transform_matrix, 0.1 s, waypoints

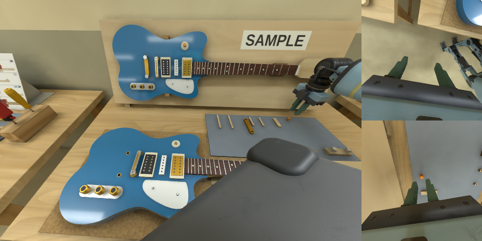R 273 -766 916, -1 0 -100, -90 43 1, 22. L 354 400 1031, 0 0 -100, -59 -81 0, 70. Base. Head -32 45. Camera 187 -43 1303, 60 -37 -71, -53 -85 0
right matrix: -0.428 -0.904 -0.009 0.273 -0.904 0.428 0.001 -0.766 0.003 0.009 -1.000 0.916; gripper: 0.022
left matrix: 0.806 -0.592 -0.004 0.354 -0.592 -0.806 0.004 0.400 -0.006 -0.001 -1.000 1.031; gripper: 0.070
base: 0.000 0.000 0.000
head: -0.557 0.785

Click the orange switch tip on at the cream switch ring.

right matrix: -0.418 -0.908 -0.010 0.273 -0.908 0.418 -0.005 -0.765 0.008 0.007 -1.000 0.892
left matrix: 0.806 -0.592 -0.004 0.355 -0.592 -0.806 0.004 0.400 -0.006 -0.001 -1.000 1.031; gripper: 0.069
head: -0.555 0.785
